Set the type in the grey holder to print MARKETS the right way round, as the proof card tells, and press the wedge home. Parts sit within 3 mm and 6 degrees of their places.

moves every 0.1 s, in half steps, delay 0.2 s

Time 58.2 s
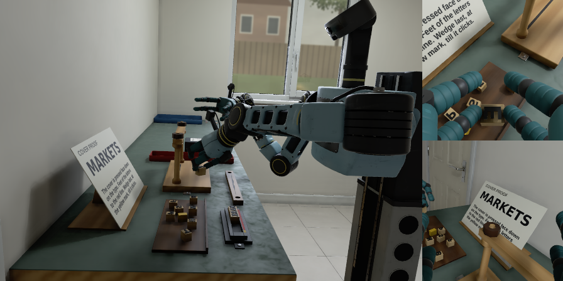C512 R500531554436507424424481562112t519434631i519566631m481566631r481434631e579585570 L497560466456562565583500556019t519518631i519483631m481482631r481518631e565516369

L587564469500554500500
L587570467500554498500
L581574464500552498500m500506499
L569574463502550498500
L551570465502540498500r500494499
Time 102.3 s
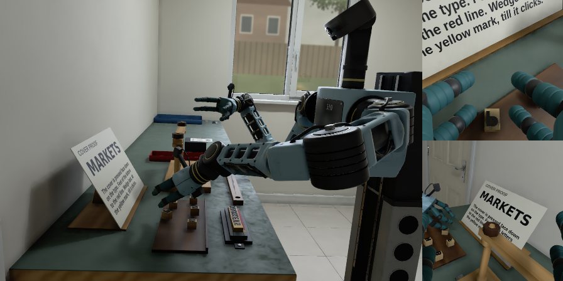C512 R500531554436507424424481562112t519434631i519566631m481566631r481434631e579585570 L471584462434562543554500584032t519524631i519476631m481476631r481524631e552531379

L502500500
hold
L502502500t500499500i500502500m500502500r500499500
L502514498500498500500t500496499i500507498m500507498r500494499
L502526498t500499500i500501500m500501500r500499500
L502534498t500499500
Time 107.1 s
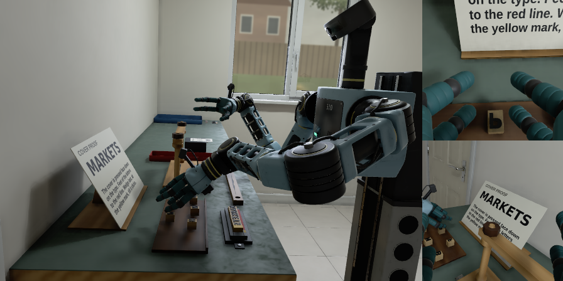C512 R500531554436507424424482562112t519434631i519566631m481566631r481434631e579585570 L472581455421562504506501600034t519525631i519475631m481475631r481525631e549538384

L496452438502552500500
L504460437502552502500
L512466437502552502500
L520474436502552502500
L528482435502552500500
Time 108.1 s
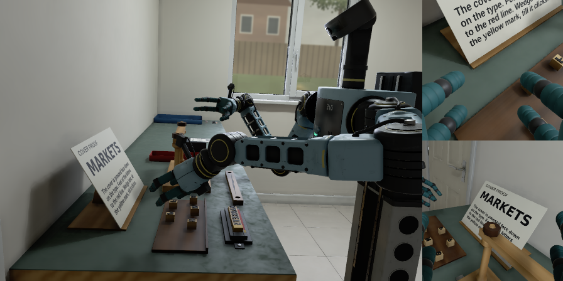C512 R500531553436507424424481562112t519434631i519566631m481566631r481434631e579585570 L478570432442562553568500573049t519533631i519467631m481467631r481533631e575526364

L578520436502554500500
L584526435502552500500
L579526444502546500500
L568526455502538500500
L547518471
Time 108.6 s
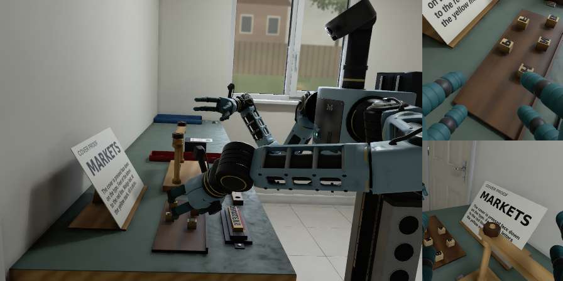C512 R500531553436507424424481562112t519434631i519566631m481566631r481434631e579585570 L491573420460562568587501550049t519533631i519467631m481467631r481533631e584527361

hold
L514504497500506498500
hold
hold
hold
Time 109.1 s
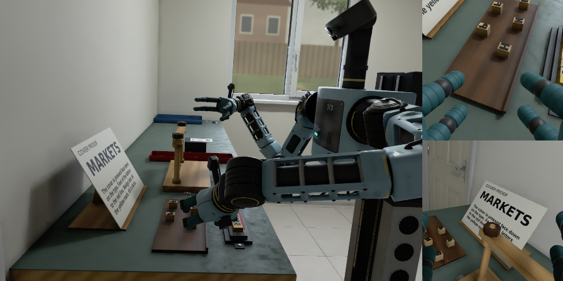C512 R500531553436507424424481562112t519434631i519566631m481566631r481434631e579585570 L498576416470561573593500537049t519533631i519467631m481467631r481533631e588526360

L502500500
hold
L509502511500504500500t500488500i500512500m500512500r500488500
L523504528498510500500
L543508552498518500500t500488500i500512500m500512500r500488500
L562512574496524500500t500497500i500503500m500503500r500497500
L575514591496530498500t500492497i500512496m500512496r500488496
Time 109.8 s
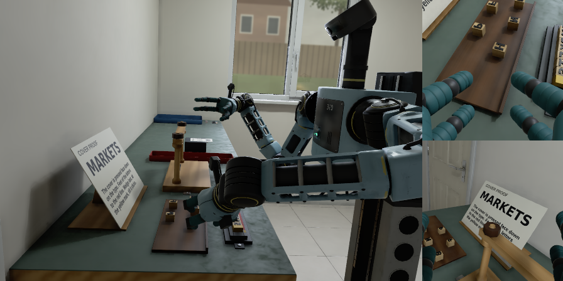C512 R500531553436507424424481562112t519434631i519566631m481566631r481434631e579585570 L501577419473562574594500534027t519521631i519477631m481477631r481522631e588526360

L580516599496532498500t500495500i500505500m500505500r500495500
L575518593496532498500i500504500
L566522584498528498500t500498500i500505499m500505499r500496499
L555526565498522498500t500487494i500521491m500521491r500479491
L541532546500516500500t500496498i500505498m500506498r500494498
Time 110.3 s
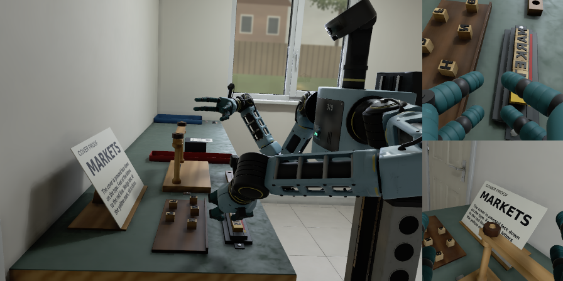C512 R500531553436507424424481562112t519434631i519566631m481566631r481434631e579585570 L515581437489564576599500515013t519515631i519485630m481485631r481515630e588527360

L525530528500510500500t500493498i500510496m500510496r500490496
L514522515t500507504i500490505m500491504r500509504
Li500491504
Lt500506502
Lt500496500i500502501m500502501r500498501
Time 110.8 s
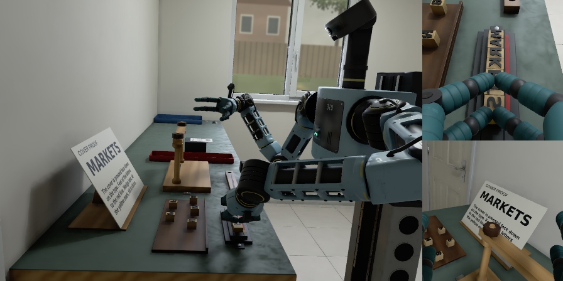C512 R500531553436507424424481562112t519434631i519566631m481566631r481434631e579585570 L520586443494564576600500507007t519513631i519489630m481489630r481511630e586529361

Lt500495500
Lt500495500
Lt500495500i500505500m500505500r500496500
Lt500495500i500505500m500504500r500496500
Lt500496500m500504500r500496500
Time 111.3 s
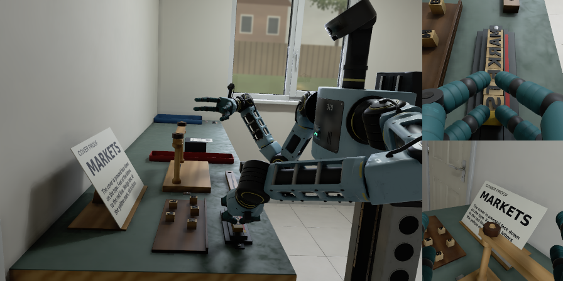C512 R500531553436507424424481562112t519434631i519566631m481566631r481434631e579585570 L520586443494564576600500507001t519508631i519491631m481491631r481509631e585529361

Lt500499500i500501500m500501500r500499500
Lt500496498i500506497m500505498r500495498
Li500507497m500506498
Lt500496498r500495498
Lm500505498
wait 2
L502504502i500505498
L502506502m500504498
L502508502t500497499
L502508500r500496498
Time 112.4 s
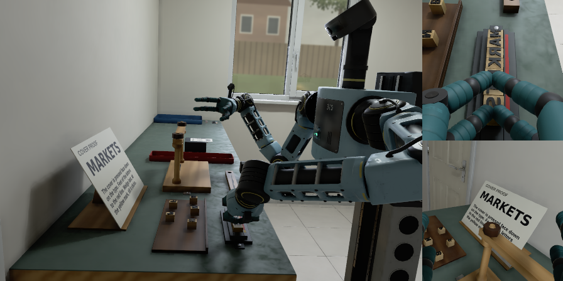C512 R500531553436507424424481562112t519434631i519566631m481566631r481434631e579585570 L520586443494564576600500507000t519506631i519493631m481494631r481507631e585529361

hold
L502504500
Lt500497498
hold
Lt500498499i500504498
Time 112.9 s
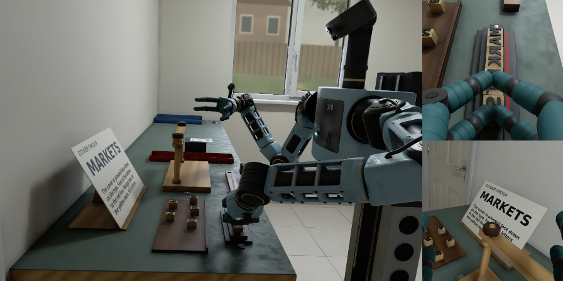C512 R500531554436507424424481562112t519434631i519566631m481566631r481434631e579585570 L521587443494564577600500507000t519506631i519493631m481494631r481507631e585529361

Lt500498499
hold
L502508500
L502512500m500503498e492496501
L502516502
L502518500r500497499
L502520500r500497499
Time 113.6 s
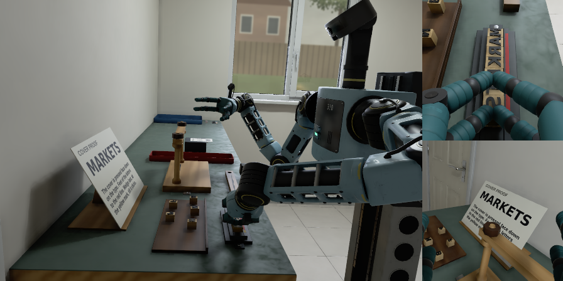C512 R500531554436507424424481562112t519434631i519566631m481566631r481434631e579585570 L521587443494564577600500507000t519506631i519493631m481494630r481507630e585529361

hold
L500522498
hold
L500520498t500498499
Li500503498
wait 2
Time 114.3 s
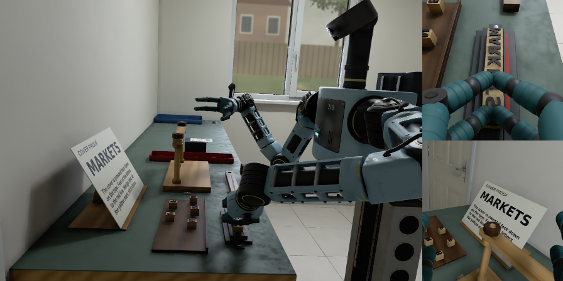C512 R500531554436507424424481562112t519434631i519566631m481566631r481434631e579585570 L521587444494564577600501507000t519506631i519493630m481493630r481507629e584529361

L502520496
hold
L501520494
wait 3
L501514494
L501508494
L501502494
L502498496
L502496496
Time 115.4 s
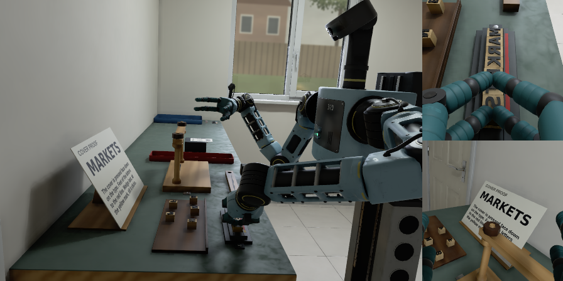C512 R500531554436507424424482562112t519434631i519566631m481566631r481434631e579585571 L521587444494564577600501507000t519506631i519493630m481493630r481506630e585529361

L502496498
L502494498
L502492500
L502492500
L502494500
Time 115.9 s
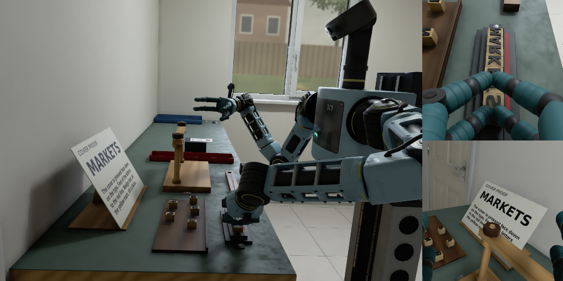C512 R500531553436507424424481562112t519434631i519566631m481566631r481434631e579585571 L520586443494564576600500507000t519506631i519493630m481494630r481507630e585528361

hold
hold
hold
L502504500
L502508500
L502512500
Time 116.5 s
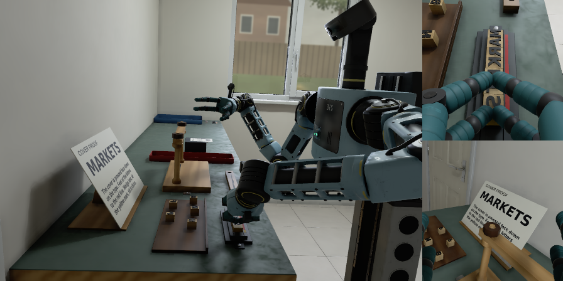C512 R500531553436507424424481562112t519434631i519566631m481566631r481434631e579585571 L521586443494564576600500507000t519506631i519493630m481494630r481507630e585528361

L502512500
L502512500
L502514500
hold
hold
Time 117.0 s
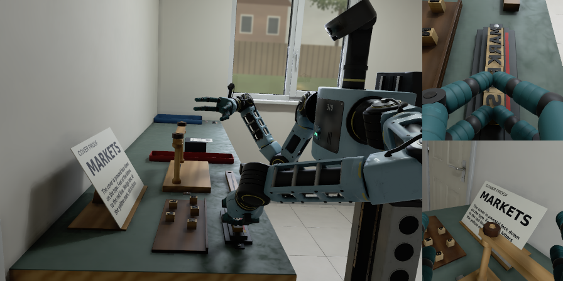C512 R500531554436507424424481562112t519434631i519566631m481566631r481434631e579585571 L520587443494564577600500507000t519506631i519493630m481494630r481507630e585529361

hold
L502506498
L502500498
L502494498
L504490498
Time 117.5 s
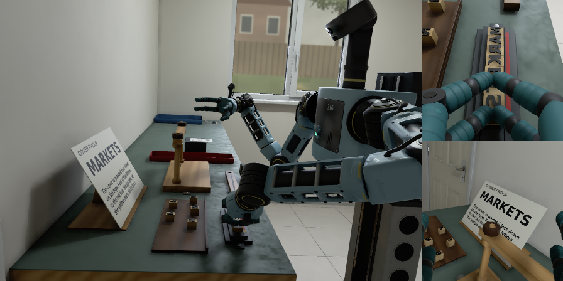C512 R500531554436507424424482562112t519434631i519566631m481566631r481434631e579585570 L520587443494564577600500507000t519506631i519493630m481494630r481507630e585529361

hold
L504492500
L502498500
L502504500
L500508500
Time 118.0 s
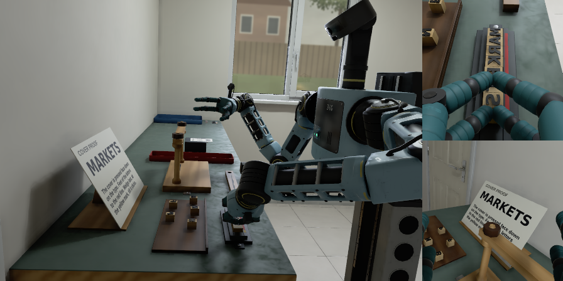C512 R500531553436507424424481562112t519434631i519566631m481566631r481434631e579585571 L521586442494564576600500507000t519506631i519493630m481494630r481507630e586528361

L502512498
L502512498
L504512498
hold
L502512498
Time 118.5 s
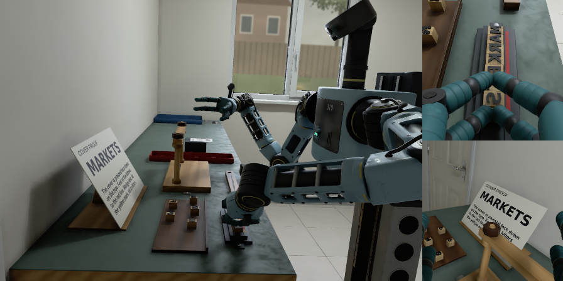C512 R500531554436507424424481562112t519434631i519566631m481566631r481434631e579585570 L521587442494564577600500507000t519506631i519493630m481493630r481507630e585529361

Lm500504499
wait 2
L502514496
L502518496
L501522494
L501524494
hold
L498502496500500500500
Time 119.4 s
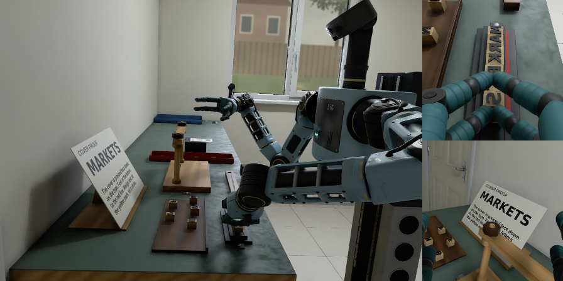C512 R500531554436507424424481562112t519434631i519566631m481566631r481434631e579585570 L521587442494564577600501507000t519506631i519493630m481494630r481507630e585529361

Lt500499499i500502499m500503499r500498499
Lt500502500i500499500m500500501r500501500
Lt500504501i500497501m500497501r500502501
Li500497501m500496501r500502501
Lm500496501r500501501
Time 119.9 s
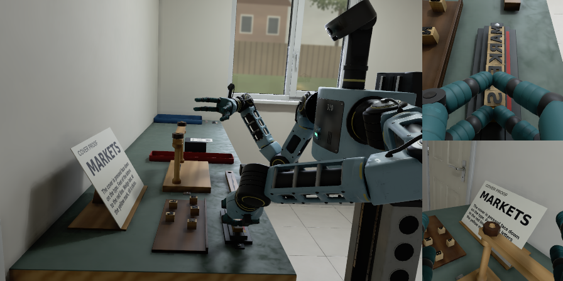C512 R500531554436507424424482562112t519434631i519566631m481566631r481434631e579585571 L520587442494564577600501507000t519507631i519492630m481494630r481508630e585529361

L502500498i500499500
L502496498t500503500i500497500m500494501r500504501
L500482496t500515500i500485500m500481501r500518501
L497464492500498500500t500523500i500477500m500472500r500531500
L482454476502492500500m500480500r500524500
L463456451502484500500r500512499
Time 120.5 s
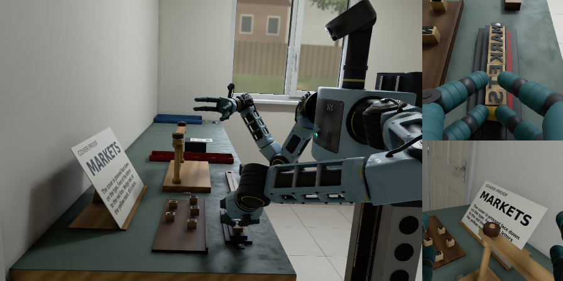C512 R500531553436507424424481562112t519434631i519566631m481566631r481434631e579585571 L520586441494564577600501507020t519519632i519483631m481482632r481517632e586528361

L443466429502476500500m500498499r500501499
L434476416502472500500
L427480411504468502500
L427484409504468502500r500499500
L434486418502470502500
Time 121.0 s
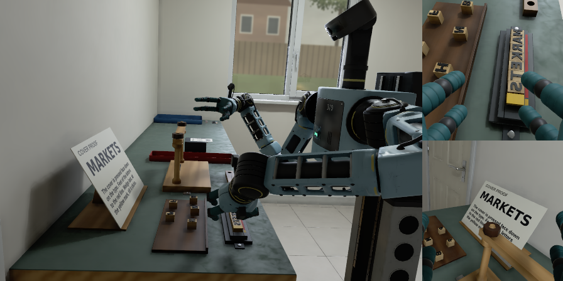C512 R500531553436507424424481562112t519434631i519566631m481566631r481434631e579585571 L512579432486563576598500518050t519533631i519467631m481467631r481534631e588527360

L445490431502476502500
L463494453500484500500
L481496474500490500500
hold
hold
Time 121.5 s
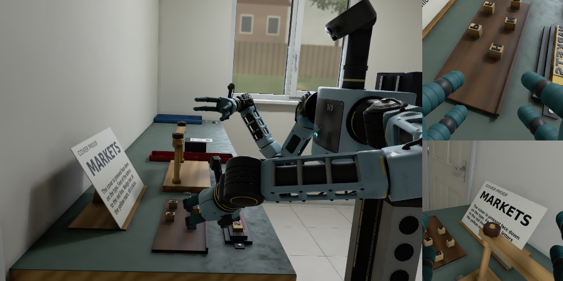C512 R500531553436507424424481562112t519434631i519566631m481566631r481434631e579585571 L499577417472561574594500535051t519534631i519467631m481467631r481533631e588527360

hold
hold
hold
hold
hold
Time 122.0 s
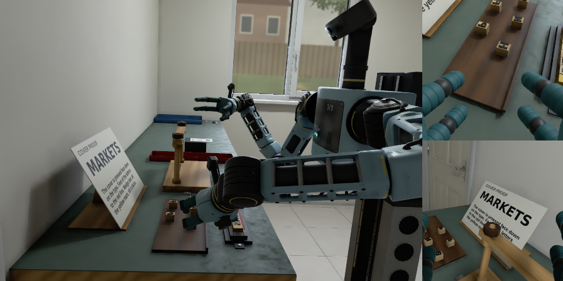C512 R500531553436507424424481562112t519434631i519566631m481566631r481434631e579585571 L498576416471561573593500537051t519534631i519467631m481467631r481533631e588527360

hold
hold
hold
hold
hold
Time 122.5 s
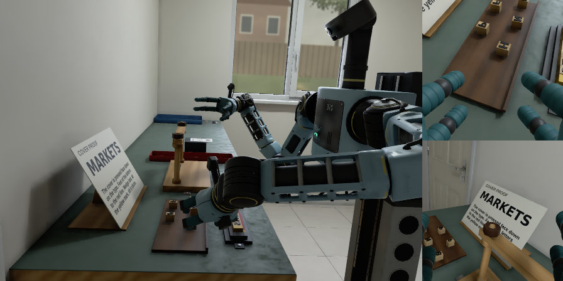C512 R500531553436507424424481562112t519434631i519566631m481566631r481434631e579585571 L498576416471561573593500537051t519534631i519467631m481467631r481533631e588526360

done
